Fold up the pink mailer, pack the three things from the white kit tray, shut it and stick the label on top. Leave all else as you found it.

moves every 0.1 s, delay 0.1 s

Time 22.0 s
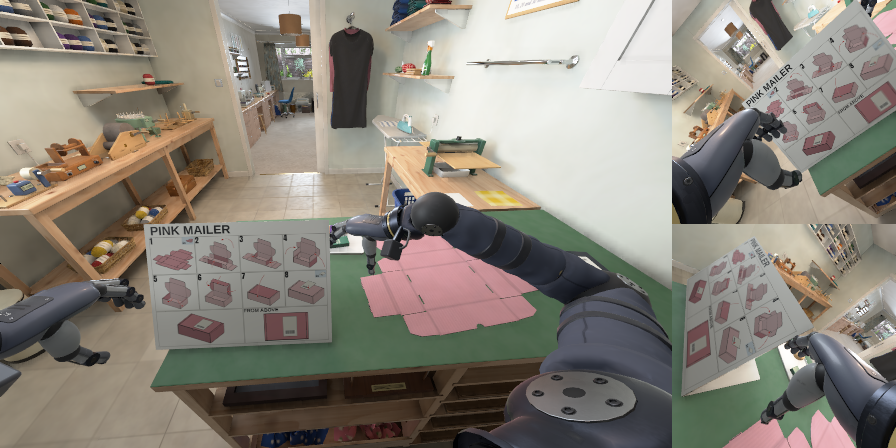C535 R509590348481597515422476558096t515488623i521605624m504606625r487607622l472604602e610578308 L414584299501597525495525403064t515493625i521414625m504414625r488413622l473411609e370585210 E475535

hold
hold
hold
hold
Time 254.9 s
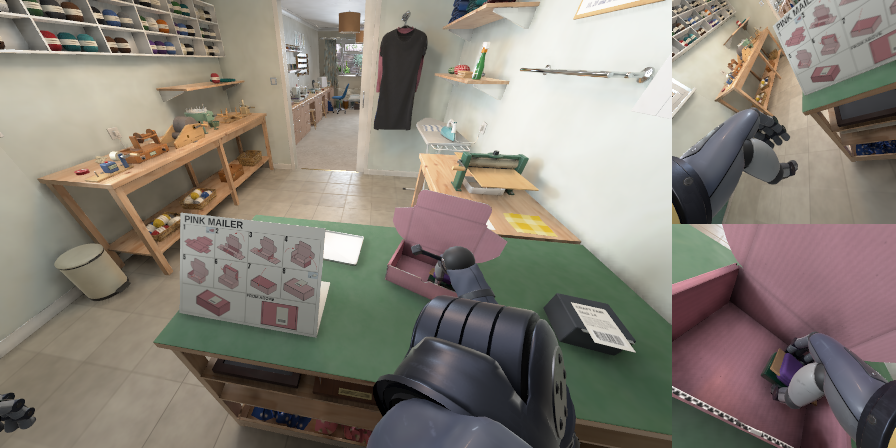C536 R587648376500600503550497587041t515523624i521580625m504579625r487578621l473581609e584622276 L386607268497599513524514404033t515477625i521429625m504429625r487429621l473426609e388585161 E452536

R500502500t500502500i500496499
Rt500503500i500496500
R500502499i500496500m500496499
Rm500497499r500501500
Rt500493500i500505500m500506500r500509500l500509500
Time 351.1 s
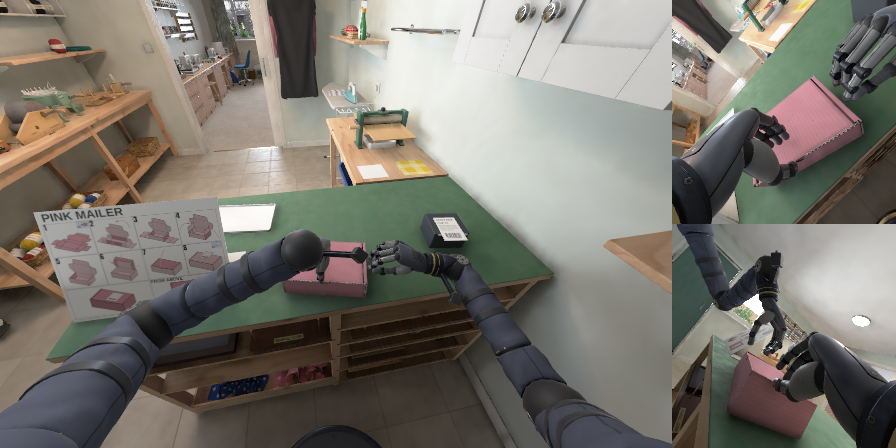C542 R528626346416554509447416508006t515533625i521560626m504547620r488561622l473563609e595621267 L491621341500600500491500400036t514479624i521427625m504428625r488427621l473425609e416600294 E497542

R506485499497511491500e526488486 L492491506500510500500t501499500i500501500r500501500l500501500
R507486498497512490500m499502501 L492492507500512500500
R506487498497513489500 L492494506500513500500
R506489498497513489500 L492496506500513500500
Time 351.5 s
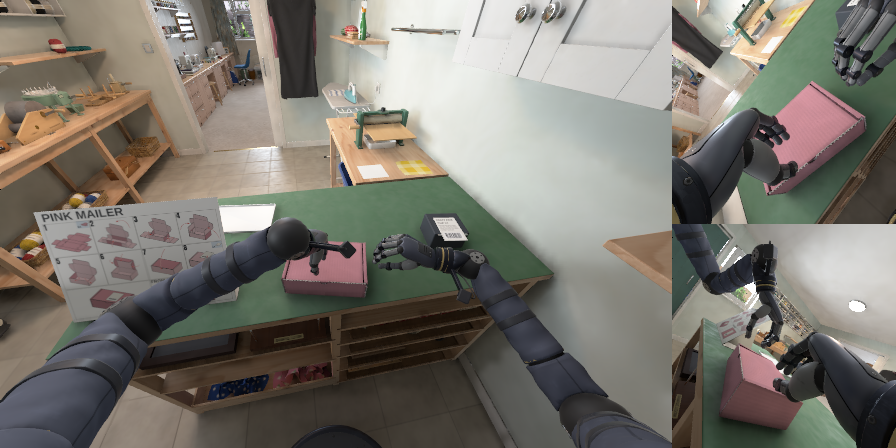C542 R531619346427565519438424520012t515533625i521560626m504559625r488561622l473563609e605616261 L489617344500600500476500403035t515478624i521428625m504428625r488428621l473426609e411597294 E497542

R505490498497513489500 L491497507500512500500t500499500i500501500
R505492498497513489500 L491498508500512499500i499500500m500501500
R505493498497512489500 L492499507500512499500
R503495499498507494500
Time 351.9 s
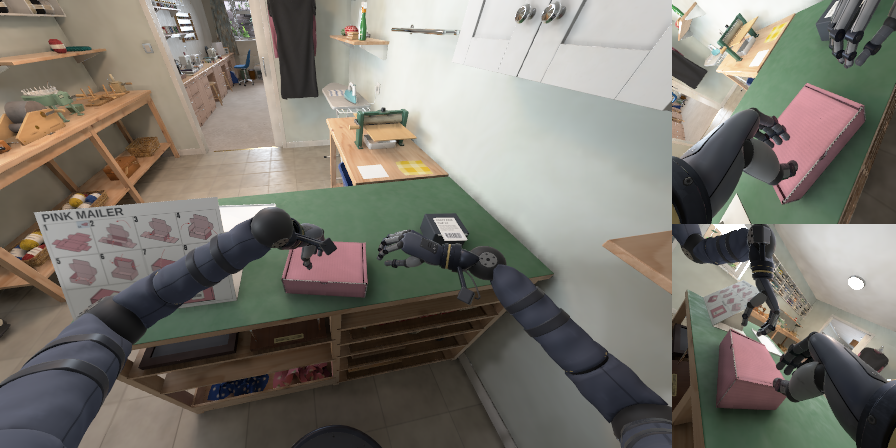C542 R534615346446579529431438538012t515533625i521560626m504560625r488561622l473563609e619604258 L485616347500600500457500410034t515477624i521429625m504428625r488428621l473426609e404593292 E497542

R501498500499503498500 L498500501500502500500
Li501500500
hold
hold
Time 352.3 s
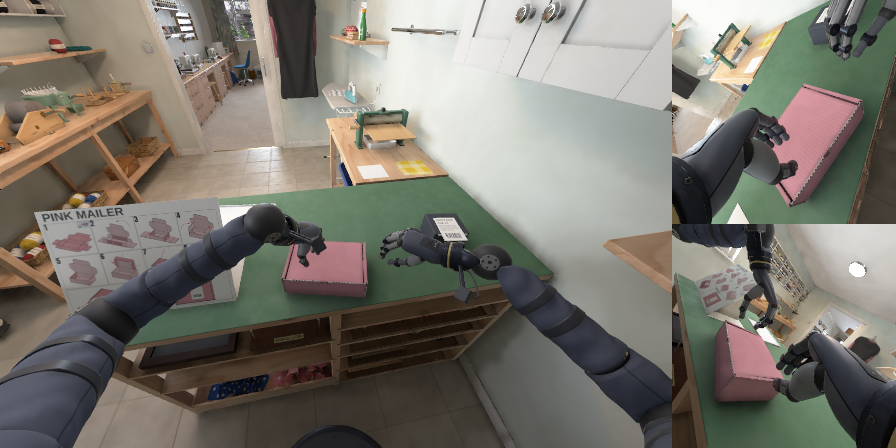C542 R535615346450581530431442542012t515533625i521560626m504560625r488561622l473563609e620602258 L484616348500600500453500412033t515477624i521429625m504429625r488428621l473426609e404593292 E497542

hold
L501500499
L501500498
hold
hold
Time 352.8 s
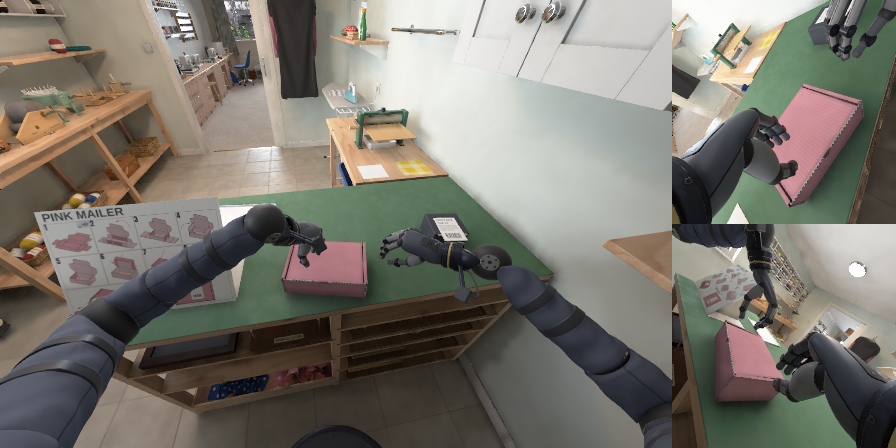C542 R535615346450581530431442542012t515533625i521560626m504560625r488561622l473563609e620602258 L484616347500600500453500412033t515477624i521429625m504429625r488428621l473426609e404593292 E497542

hold
Rt500499500i500502500 L500500500
Rt500489502i499513503m501493494r500496497l500499499
Rt500473502i497529502m502483476r501483483l503489494
Rt500462500i496538499m502483459r502477463l507477477
Rt500465496i495532495m502492459r503485457l506478462
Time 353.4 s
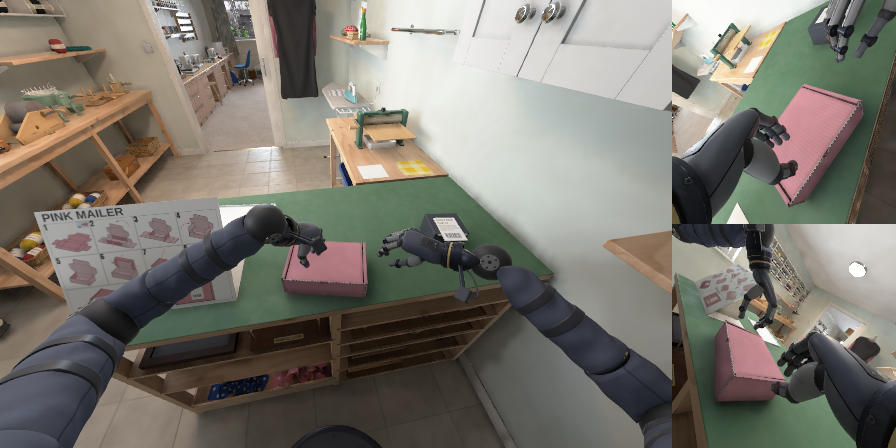C542 R535615346450581530431442542025t515523626i520574628m504552617r487554617l474560608e620602258 L484616347500600500453500412033t515477624i521429625m504429625r488428621l473426609e404593292 E497542

Rm501499476r502497464l503489458
Rm500500491r500503481l500499476
Rt500496499m500501496r500501492l499503491
Rr499500496l500500497
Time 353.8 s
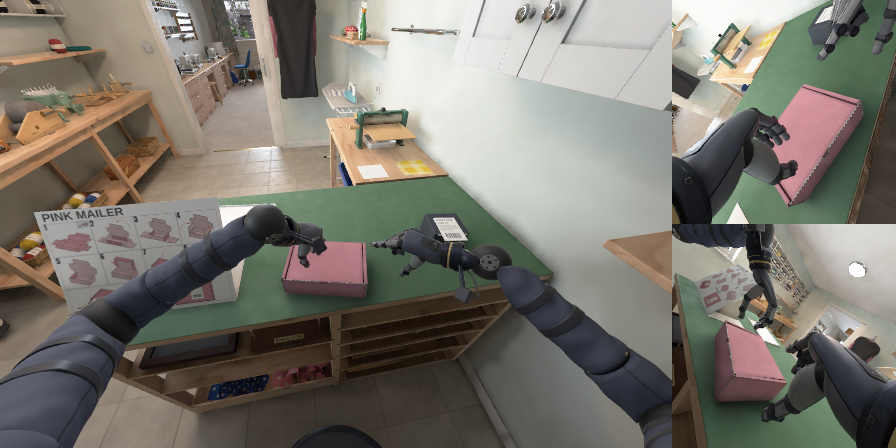C542 R535615346450581530431442542068t515489623i515601625m506542577r491541569l479539563e620602258 L484616347500600500453500412033t515477624i521429625m504429625r488428621l473426609e404593292 E497542

Rl500500498
Rr500500499
R502501501500501500500t500502501i500502499l500500499
R505503503499503499500
R509504505498506499500t500505502i500501500
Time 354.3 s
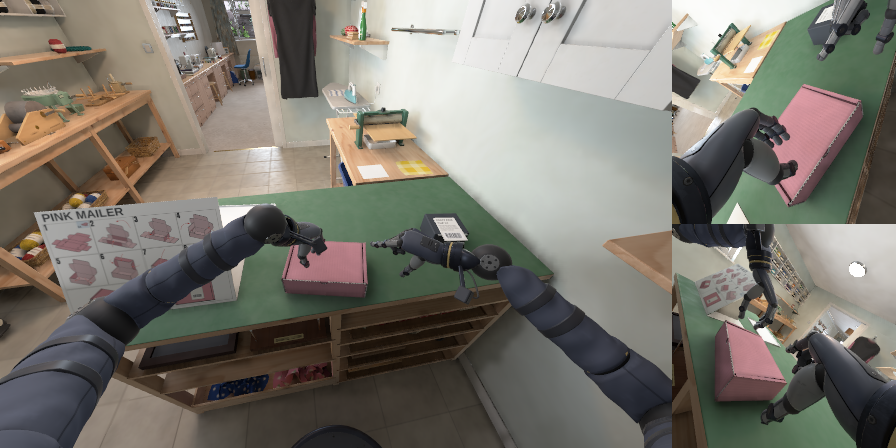C542 R535615346450581530431442543070t515488623i515601625m506544575r490540566l479539561e621602258 L484616347500600500453500412033t515477624i521429625m504429625r488428621l473426609e404593292 E497542

R511505507498508499500t500504501i500501500
R512506507497509499500t500504501i500499500
R514507508497509498500t500504501l500500499
R516507509497510498500t500513502i500488502m500500498r500500498l500500498
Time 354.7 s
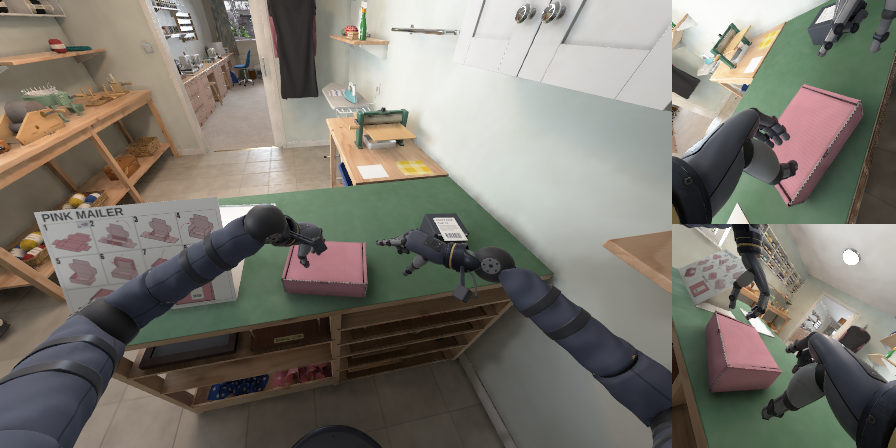C542 R541618349455583533436445553063t515493624i515599626m506544575r490540566l479539560e623599257 L484616347500600500453500412033t515477624i521429625m504429625r488428621l473426609e404593292 E497542

R518507509497511499500t500504500i500498500m500499500r499500500l501500500
R520506510498512499500t500509501i500490501m500500498r500500499l501500499
R521505510498513499500t500495499i500504499m500500501r500500501l500500501
R522505510498514500500t500500499i500500499
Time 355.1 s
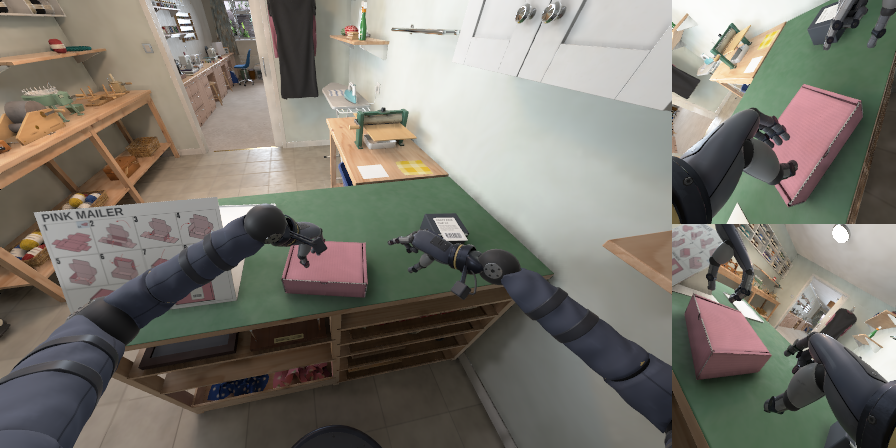C542 R548620353462585536443448564052t515501625i515593627m506543574r490540565l479539559e624598255 L484616347500600500453500412033t515477624i521429625m504429625r488428621l473426609e404593292 E497542

R523505509499514500500t500498499i500502499
R524504509499515500500t500501499
R525503509499515500500t500503500i500497500
R527503508500515501500
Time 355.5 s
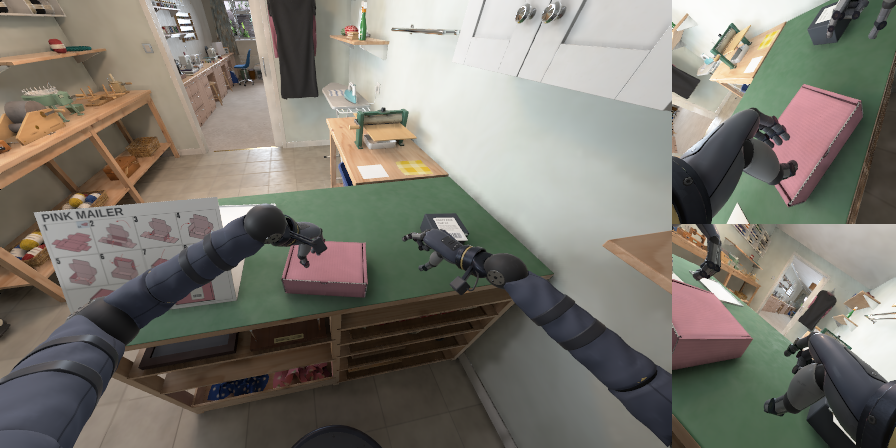C542 R558622357469586541458449575053t515500625i515593626m506544574r490540566l478539560e623601251 L484616347500600500453500412033t515477624i521429625m504429625r488428621l473426609e404593292 E497542

R528502508501515501500t500504500i500497500
R528501506501515501500t500503500i500497500
R527500506501514501500t500503500i500497500
R527499505502514501500t500503500i500497500
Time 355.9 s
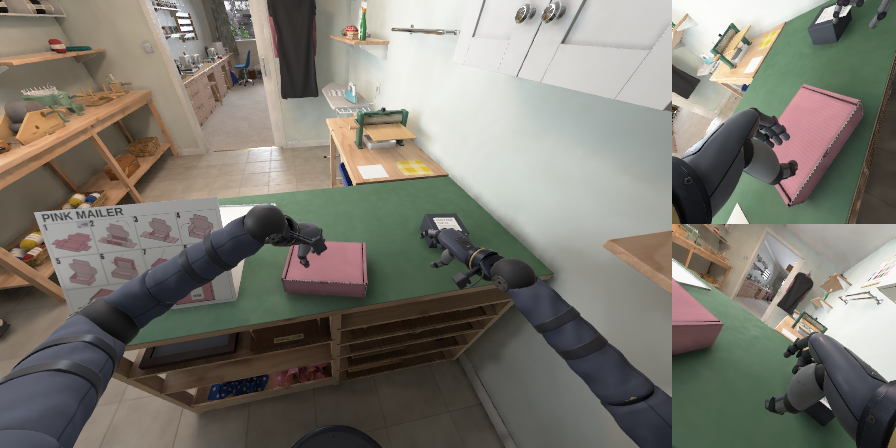C542 R571623361478585548479448583047t515505625i515589626m506544574r490540566l478539560e618609245 L484616347500600500453500412033t515477624i521429625m504429625r488428621l473426609e404593292 E497542

R527498504503514501500t500503500i500497500
R526498503503513501500t500509500i500491500
R525497502503512501500t500509500i500491500m500500499r500500499l501500499
R525497501504512501500t500500499i500500499m500499500r500501500l501500500
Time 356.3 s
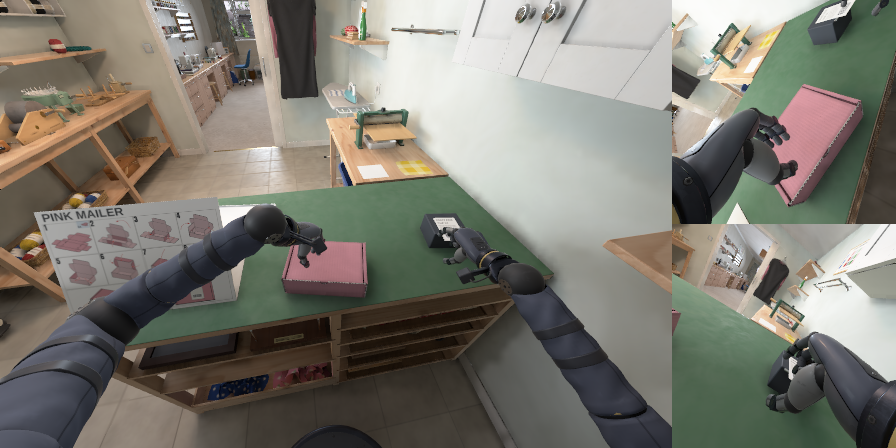C542 R582622363485583554494445583041t515508625i515584626m506544574r490540566l478539560e613614242 L484616347500600500453500412033t515477624i521429625m504429625r488428621l473426609e404593292 E497542

R524496500504511501500t500502500i500496500m500499500r500501500
R521496500504509501500t500502500i500495500m500500501r500500501
R519496499504509501500i500495500m500501500
R518496499503508501500t500509500i500495500
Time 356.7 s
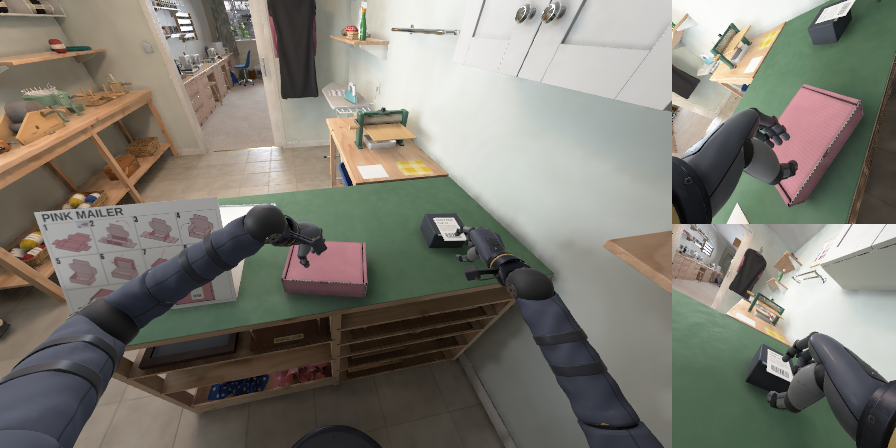C542 R592621363493580560508441580033t515513625i515578626m506543574r490541566l479539560e607619239 L484616347500600500453500412033t515477624i521429625m504429625r488428621l473426609e404593292 E497542

R515496499503507500500t500504500i500496500
R511497499503505500500t500504500
R505498499i500497499
R502499500t500509498i500491498m500500498r500500498l500500498
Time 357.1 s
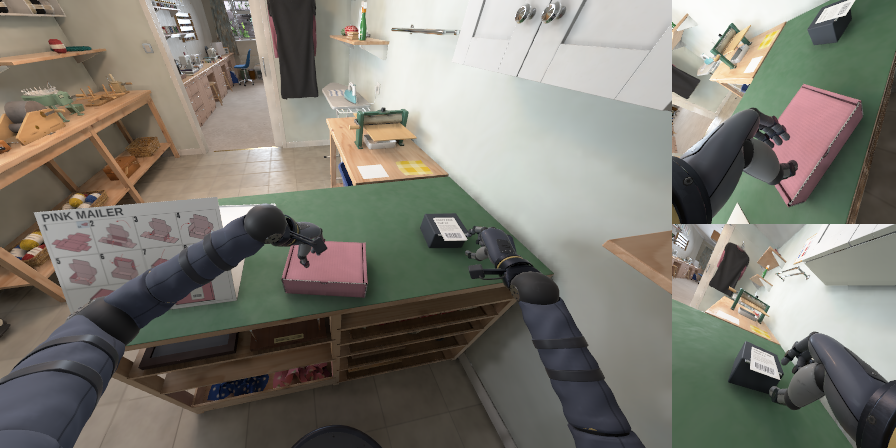C542 R599619363498577564517437576024t515519625i516573626m506544574r490540566l479539560e603622238 L484616347500600500453500412033t515477624i521429625m504429625r488428621l473426609e404593292 E497542

Rt500502500i500499500m500499500r500500499l499500500
Rt500504499i500497500m500499500l500500499
R500507505502500500500t500499501i500502501m500500501r500500501l500500501
R501521517507501500500t500506499i500494499m500501499r500500499l501500499
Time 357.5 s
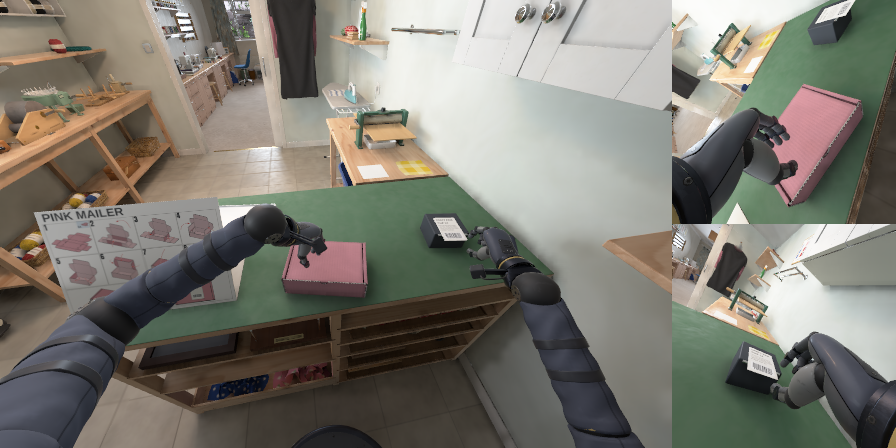C542 R600619363498577564517437576018t515523624i516569625m506543574r490540565l478539559e603622238 L484616347500600500453500412033t515477624i521429625m504429625r488428621l473426609e404593292 E497542

R502528525509502500500t500501500i500499500m500501501r500500501l500500501
R502523524506501500500t500499500i500501500m500500501
R501514521503500500500t500498501
R501509518
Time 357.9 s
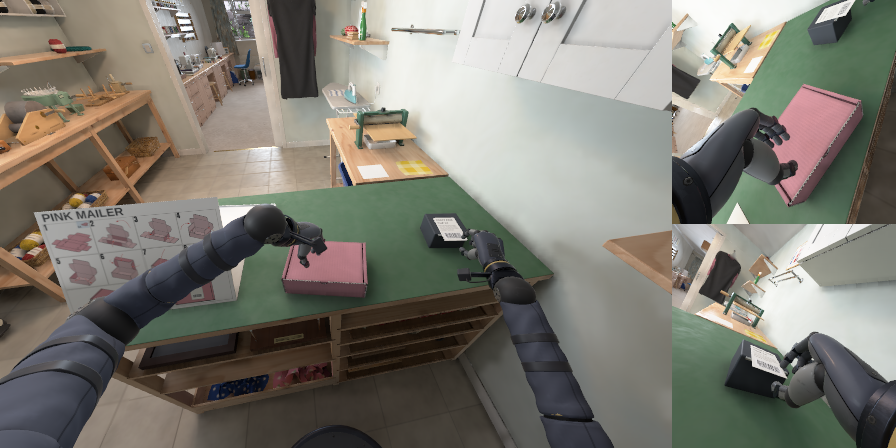C542 R600628372499570571518430569015t515526624i516567625m506544574r490540566l479539560e596626242 L484616347500600500453500412033t515477624i521429625m504429625r488428621l473426609e404593292 E497542

R500507515i499501500
R499504511
R499502507
R499501504
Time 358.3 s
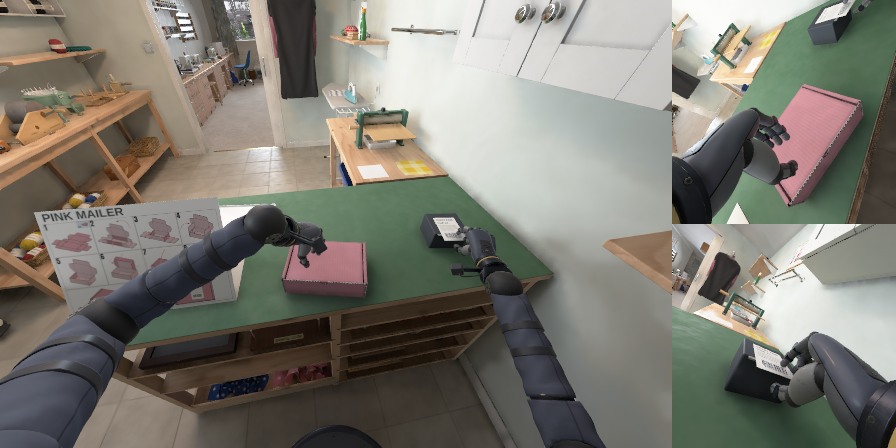C542 R600631378499570572518429569017t515524625i515569625m506543574r490540566l478539560e595626248 L484616347500600500453500412033t515477624i521429625m504429625r488428621l473426609e404593292 E497542

R500500501
hold
Rt500506500i500496501
hold
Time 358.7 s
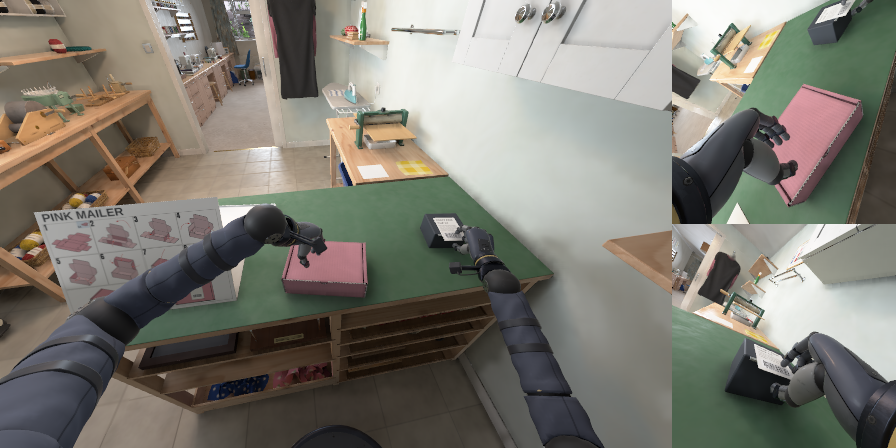C542 R600631380499570572518429569017t515525625i515569625m506543574r490540566l478539560e595626249 L484616347500600500453500412033t515477624i521429625m504429625r488428621l473426609e404593292 E497542

Rt500506500i500495500
Rt500505500i501492500
Rt500505500i501493500
Rt500505500i501493500
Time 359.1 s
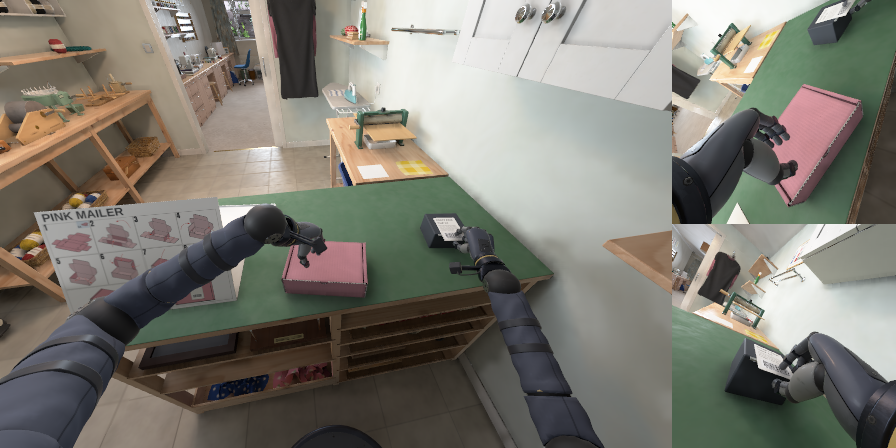C542 R600631379499570572518429569005t515533625i516561626m506543574r490540566l478539560e595626249 L484616347500600500453500412033t515477624i521429625m504429625r488428621l473426609e404593292 E497542

Rt500505499i500498499
Rt500505500
Rt500505500
hold
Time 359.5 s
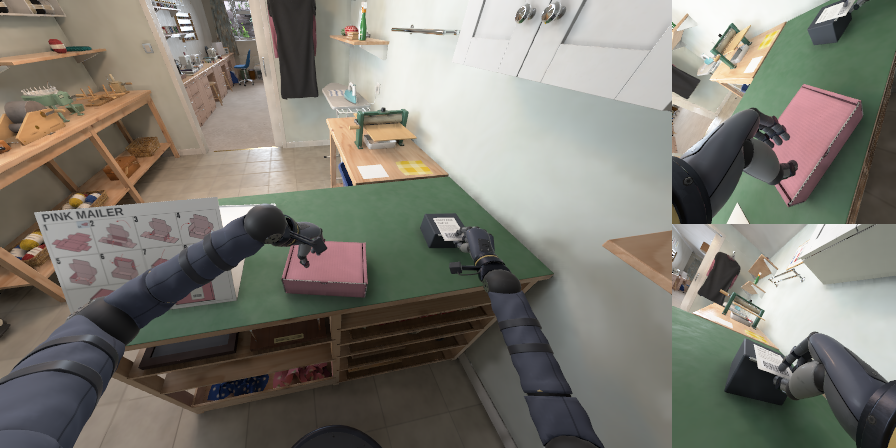C542 R600631379499570572518429569000t515537625i516560626m506543574r490540566l478539560e595626249 L484616347500600500453500412033t515477624i521429625m504429625r488428621l473426609e404593292 E497542

Rt500506500
Rt501514495i502487496m500500499r500500499l500500499
Rt503527487i505474488m500500497r500500497l501500497
Rt505536479i507465480
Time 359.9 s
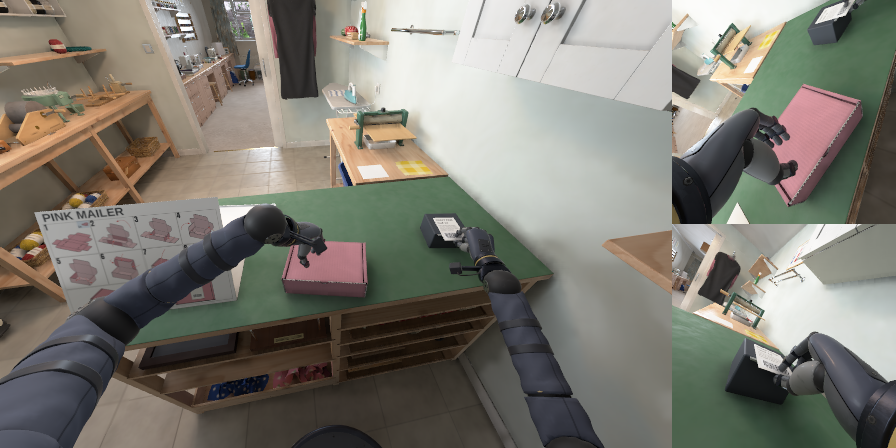C542 R600631379499569572518429568000t515541625i516559625m506543574r490540566l478539559e595626249 L484616347500600500453500412033t515477624i521429625m504429625r488428621l473426609e404593292 E497542

Rt503527485i507467482m500500497r500500497
Rt503523487i507467482m500500497r500500497l501500497
Rt503523487i507466481m500500497
Rt503524486m500500497r500500497
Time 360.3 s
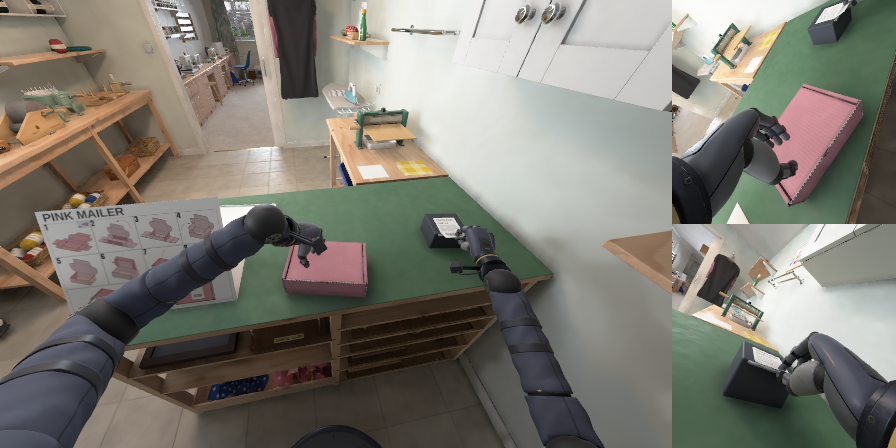C542 R600630380499568573518428567000t516546622i516558625m507544569r491540561l479539555e595626250 L484616347500600500453500412033t515477624i521429625m504429625r488428621l473426609e404593292 E497542

Rt503526486i507465480m500500497r500500497l500500498
R500503500t504526485i508465479m500500497l500500498
R500497500
R500491500m500500497r499501498l500501498
R500485500496500500500
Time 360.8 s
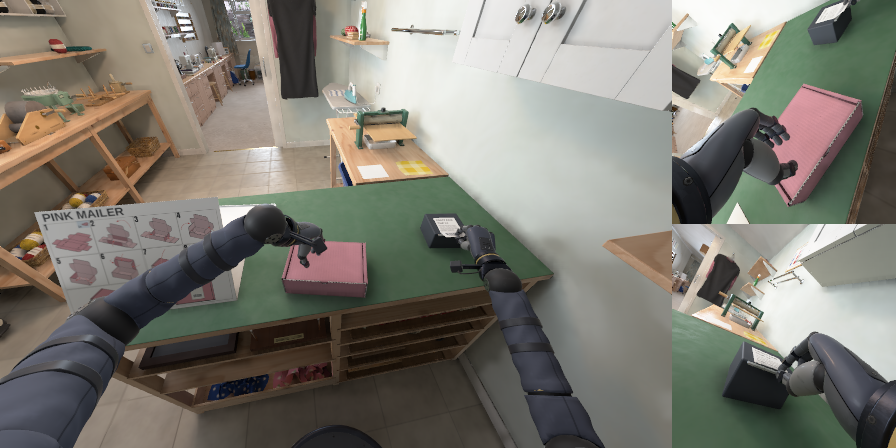C542 R600629380499569573518429568000t516546622i516557624m507544566r491540559l479539553e595626250 L484616347500600500453500412033t515477624i521429625m504429625r488428621l473426609e404593292 E497542

R500480501494500500500
R500477503492500500500t504527484i507468481m500501498r500501499l500501499
R500477506490500500500
R500477508490500500500
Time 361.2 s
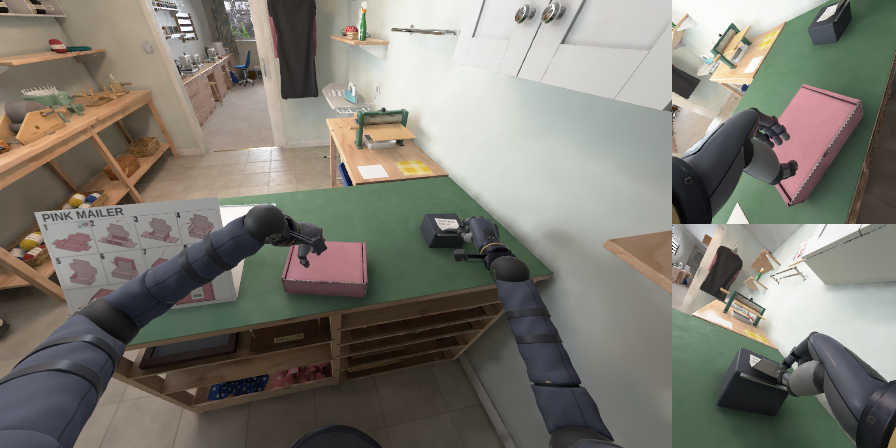C542 R600622381499574567518434573000t516546622i516555624m507544564r490541557l479541552e598623254 L484616347500600500453500412033t515477624i521429625m504429625r488428621l473426609e404593292 E497542

R499476509490500500500i507468480r500502499l500501500
R500475507491500500500
R499473505493500500500
R498471502
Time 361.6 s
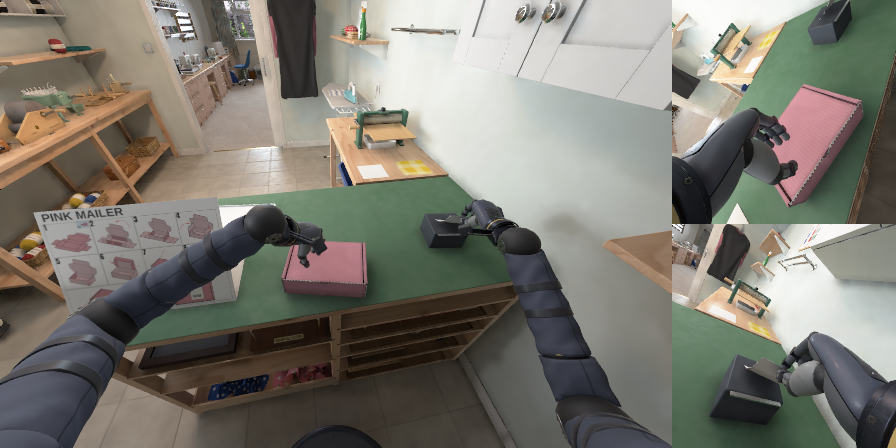C542 R600612383499583556518445582000t516547622i516555624m507545563r490542556l478542551e604617263 L484616347500600500453500412033t515477624i521429625m504429625r488428621l473426609e404593292 E497542

R495471499
R490473496
R479478495t503526485
R463484496
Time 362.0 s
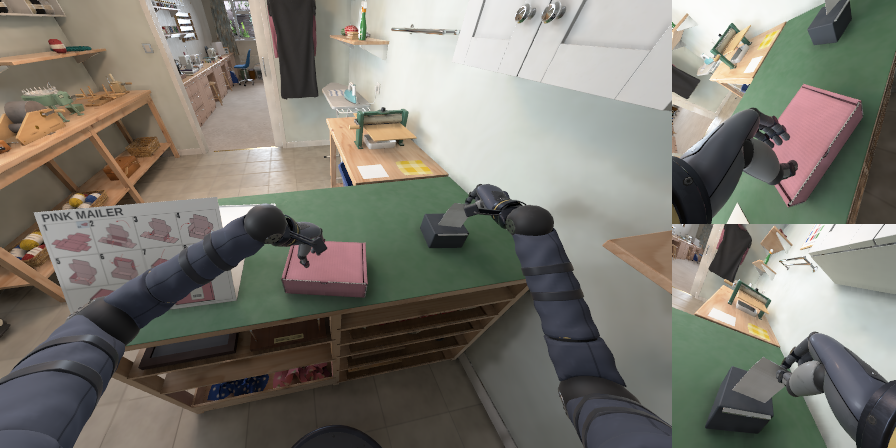C542 R597599383500585553518448583000t516547622i516555624m507545563r490543556l478542551e605613270 L484616347500600500453500412033t515477624i521429625m504429625r488428621l473426609e404593292 E497542

R461490497
R477495499
hold
hold
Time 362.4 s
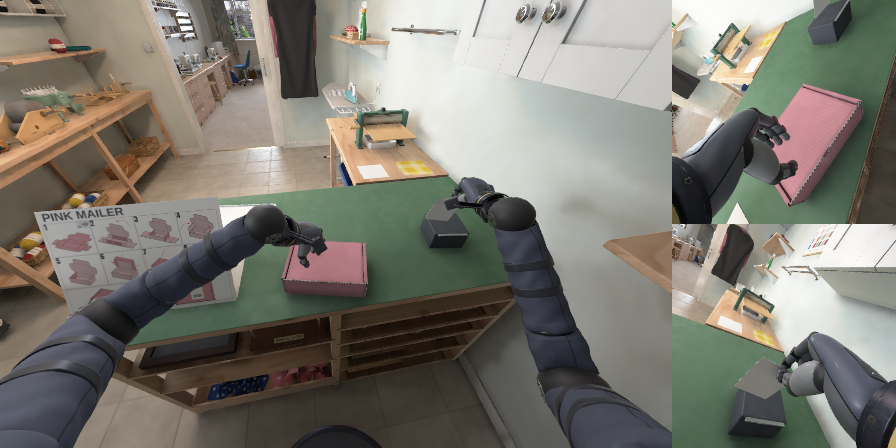C542 R585596382500585553518448583000t516547622i516555624m507545563r490543556l478542551e601614273 L484616347500600500453500412033t515477624i521429625m504429625r488428621l473426609e405593292 E497542

hold
hold
R481499489t503525486i507467479 L496499503500503500500
R463498479499500499500 L494498507501505501500
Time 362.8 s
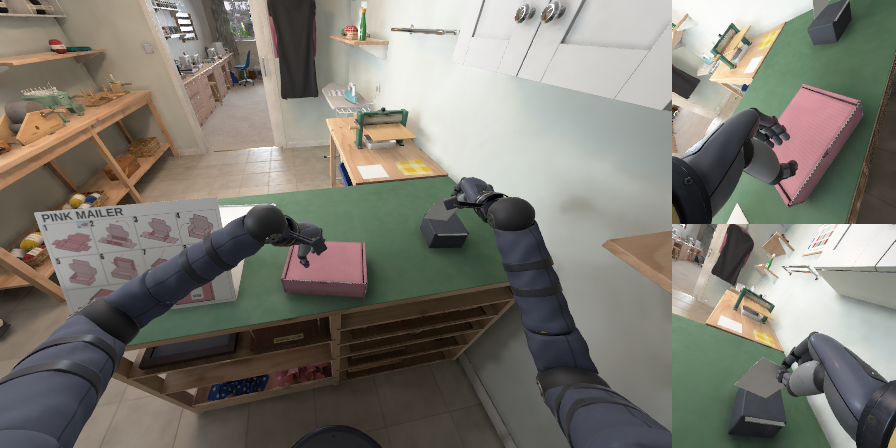C542 R585596381500585553518448583000t516547622i516555624m507545563r490543556l478542551e599615273 L484616347500600500453500412033t515477624i521429625m504429625r488428621l473426609e404593292 E497542

R456497474500499498500 L493497509501505501500
R457498474501499497500 L493497508500504501500
R458499475 L493497508501504500500
R459500476501500498500 L494497508501505500500e494493500
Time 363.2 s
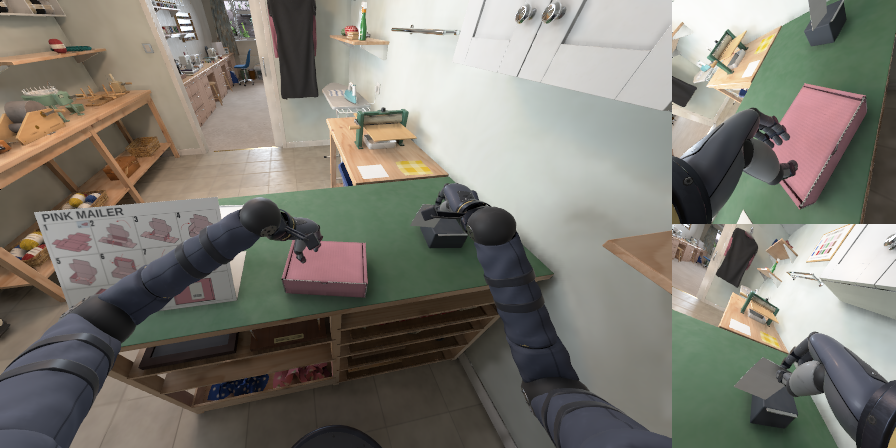C542 R569595372501584554516447583000t516547622i517555624m507545563r490543556l478542551e594619272 L482615351499600500447500415033t515477624i521429625m504429625r488428621l473426609e403592292 E497542

R459500477502500498500 L493497509501505501500
R459500477503500498500 L493497509501505501500
R461500477503500498500 L494498508500505501500
R462500478503499497500 L493497508500505501500
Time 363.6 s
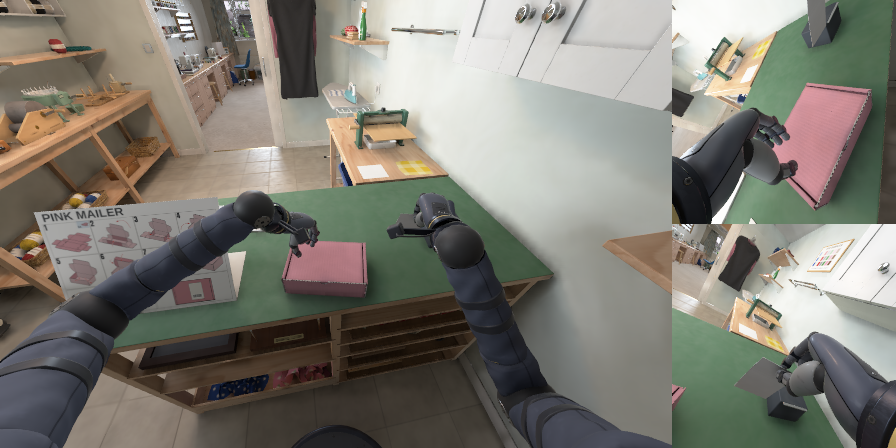C542 R551595362504583556515444581000t516547622i517555624m507545563r490543556l478542551e584624270 L479614354498600502441500419033t515477624i521429625m504429625r488428621l473426609e401589292 E497542

R460501482504499498500e478508497 L494497508501505501500
R456502486507500498500e475508496 L493498508501505500500
R452503493510500499500e474507496 L493498508501505500500
R449505499512500499500e483502503 L493497508501504501500
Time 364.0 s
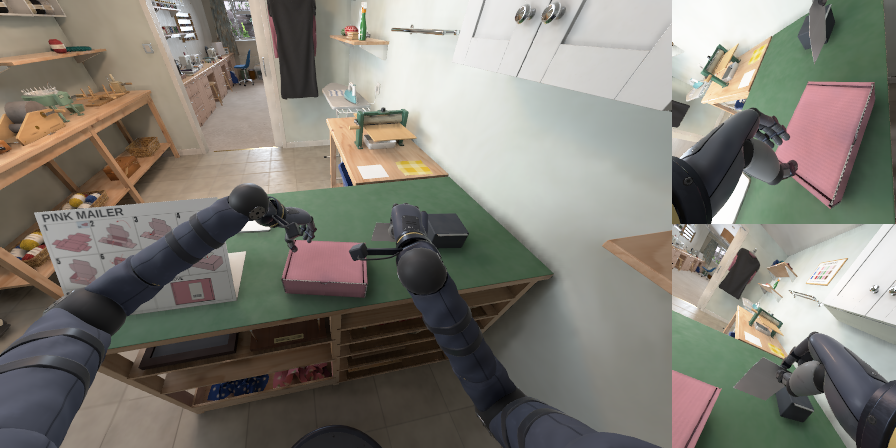C542 R534595354506578562513438577000t516547622i517555624m507545563r490543556l478542551e574628269 L476613358497600503435500424033t515477624i521429625m504429625r488428621l473426609e400587293 E497542

R449507503513500499500e491497511 L494497509501504501500
R452508506514500500500e491496513 L495497509500505501500
R458509506513499500500e487499507 L494497509500505500500
R465510504512499500500e485502501 L493497508501505500500
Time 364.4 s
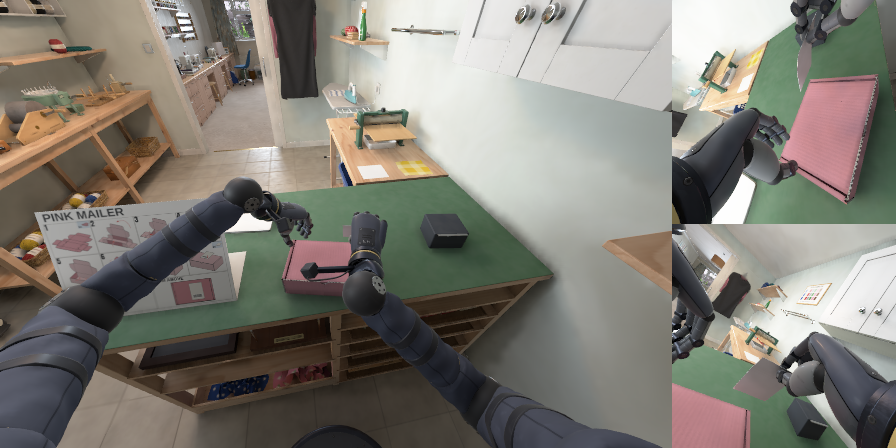C542 R513597355507565576512424564000t516547622i517555624m507545563r490543556l478542551e568628272 L473612362496600504430500428033t515477624i521429625m504429625r488428621l473426609e400586293 E497542

R471514502511499499500t503524487i507466478e488503497 L493498508501505501500
R477517502510500499500e491502497 L494497507501504501500
R487512501 L497498505
R496505501 L499500502500501500500
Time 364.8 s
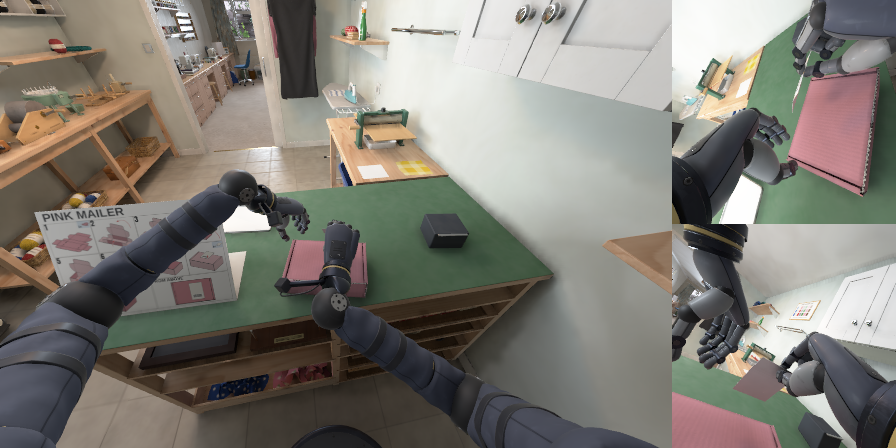C542 R499603357508550586511414549000t516546622i517555624m507545563r490543556l478542551e562629271 L470610365495600505425500434033t515477624i521429625m504429625r488428621l473426609e400584294 E497542

R500501500500499500500
hold
hold
R500508496
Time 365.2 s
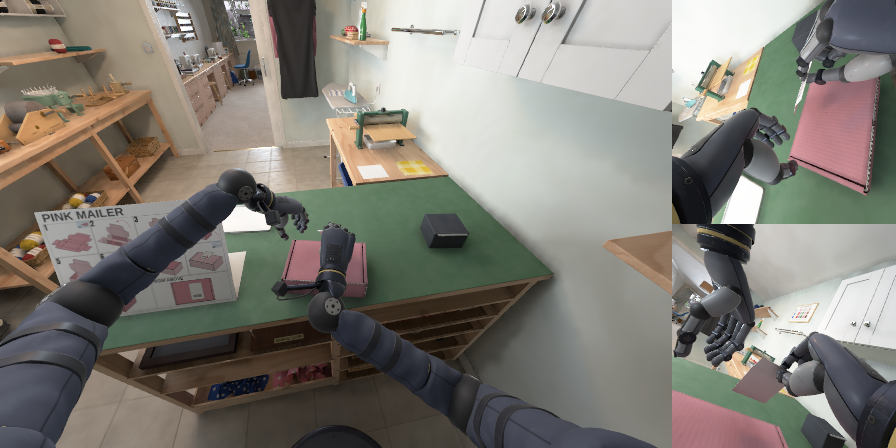C542 R499603357507550586511414549000t516546622i517555624m507545563r490543556l478542551e562629271 L470610366496600505425500434033t515477624i521429625m504429625r488428621l473426609e400584294 E497542

R500516492
R500518492
R500515494
R500513493498500501500
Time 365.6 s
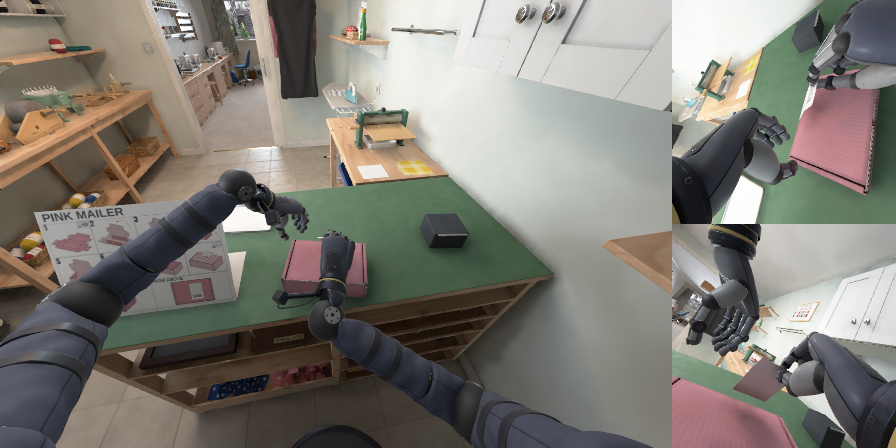C542 R499608355507550586510414549000t516546622i517555624m507545563r490543556l478542551e563630268 L470610366496600505425500434033t515477624i521429625m504429625r488428621l473426609e400584294 E497542

R499513491495500501500
R499514488492500501500
R499516486490500500500
R499517488489500500500
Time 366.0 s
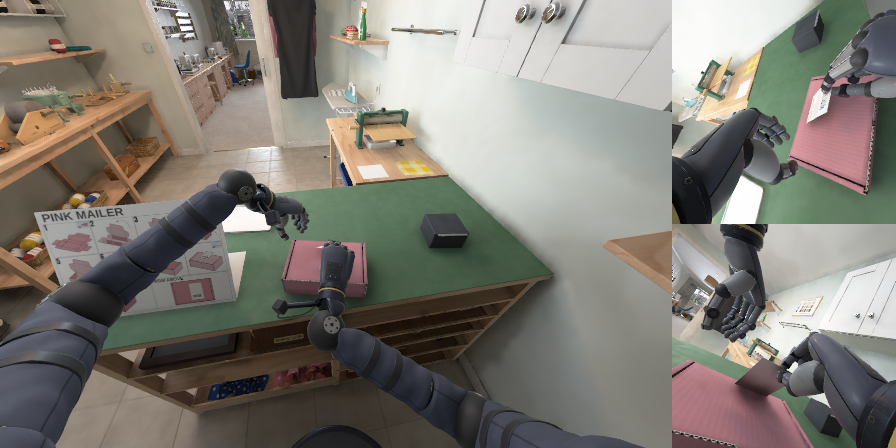C542 R498615351507556583511417555000t516546622i517555624m507545563r490543556l478542551e563632264 L470611366495600505425500434033t515477624i521429625m504429625r488428621l473426609e400584294 E497542

R499519490489500501500e499502493
R500520492489500501500
R501520494490500500500
R500512497494500500500
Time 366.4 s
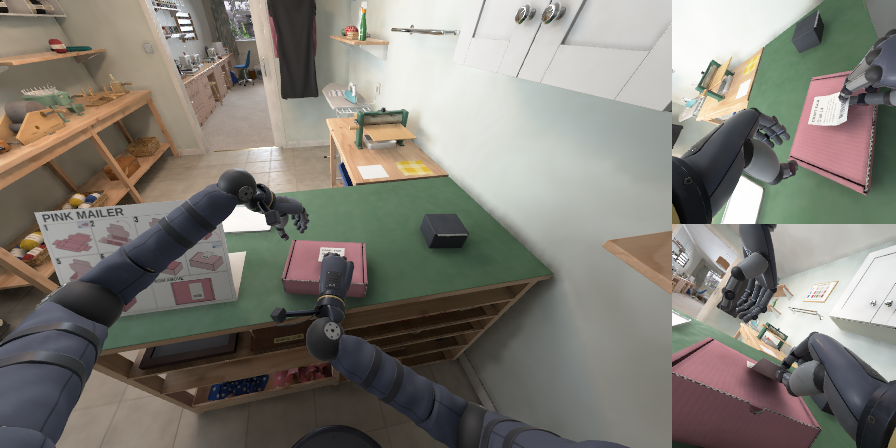C542 R498623346506568573512427567000t516546622i517555624m507545563r490543556l478542551e563633261 L470611366496600505425500434033t515477624i521429625m504429625r488428621l473426609e400584294 E497542

hold
hold
hold
R500500501 L518508503500508500500
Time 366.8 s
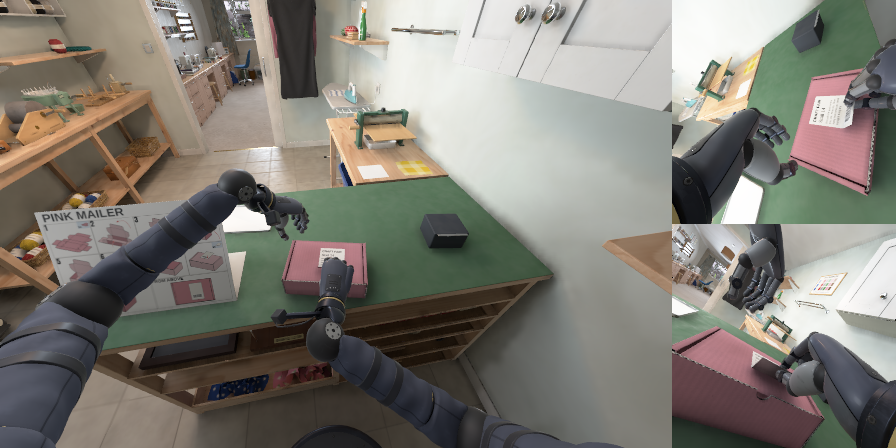C542 R498627345506572569512431571000t516546622i517555624m507545563r490543556l478542551e562633260 L470611366495600505425500434033t515477624i521429625m504429625r488428621l473426609e400584294 E497542

R501500502t504524487i508466477 L535516507500515500500
R502500503 L542519508500517500500
R502500504 L539518506500515500500
R501500504 L534518502500513500500
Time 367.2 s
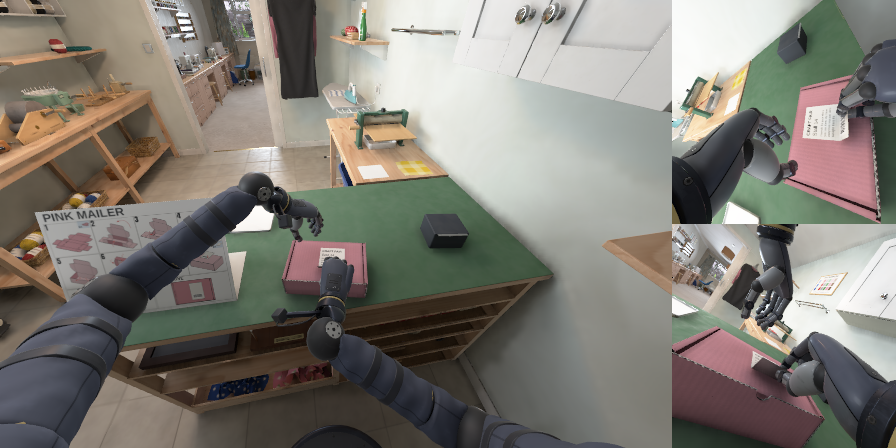C542 R498627346506572569512431571000t516546622i516554624m507545563r490543556l478542551e562633260 L482616368496600506415500448033t515477624i521429625m504429625r488428621l473426609e409586299 E497542

R501500503 L530518499501512500500
R501500503 L528517497501510500500
R501500503 L525516496500508500500
R501500502 L515510497500505500500
